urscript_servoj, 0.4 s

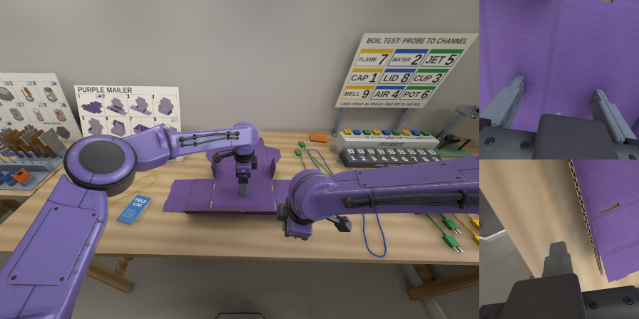R joints 145 42 47 138 -53 -72 20, 359 -136 50, 17 1 -99, 97 -18 16, 0. L joints 111 3 59 67 -32 -87 -12, 557 -13 15, 0 0 -100, -100 2 0, 92. Torso joints 650. Base. Head 0 43. Camera 130 0 521, 73 0 -68, 0 -100 0
servoj([2.5281, 0.7395, 0.8228, 2.4123, -0.9277, -1.2537, 0.3417]) # right
rq_move(255) # right
servoj([1.9362, 0.0450, 1.0299, 1.1712, -0.5642, -1.5163, -0.2116]) # left
rq_move(4) # left
set_torso([0.650])
set_base([0.000, 0.000, 0.0000])
set_head([-0.0005, 0.7492])

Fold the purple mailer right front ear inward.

servoj([2.4932, 0.8120, 0.7804, 2.4057, -0.9512, -1.3074, 0.1396]) # right
servoj([1.9222, 0.0407, 1.0241, 1.1678, -0.5767, -1.5014, -0.2174]) # left
rq_move(0) # left
set_torso([0.649])
set_base([0.000, 0.000, -0.0002])
